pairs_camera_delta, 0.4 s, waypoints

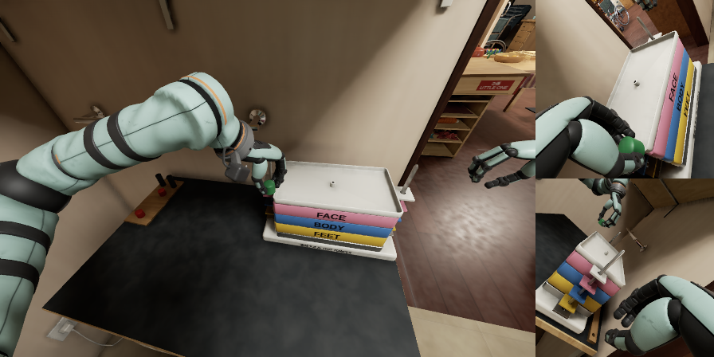R 437 3 395, -26 65 72, -86 -49 13, 14, tips 13 26 105, 18 53 105, 3 53 105. L 4 15 391, 6 76 64, -75 46 -47, 17, tips 12 -24 104, 18 -54 105, 3 -55 105. Base. Head 14 24. Camera 484, -7 -76 -64

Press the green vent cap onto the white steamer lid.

R: position x=+0 y=+0 z=+0 grip=+1 thumb thumb_x=+0 thumb_y=+0 thumb_z=+0 index index_x=+0 index_y=+0 index_z=+0 middle middle_x=+0 middle_y=+1 middle_z=-1 | L: position x=+70 y=-9 z=-1 rotation rx=-0.3 ry=-1.9 rz=-2.2 grip=-15 thumb thumb_x=+0 thumb_y=-10 thumb_z=-3 index index_x=+0 index_y=+4 index_z=-1 middle middle_x=+1 middle_y=+4 middle_z=-1 | head pan=-0.1 tilt=+0.1
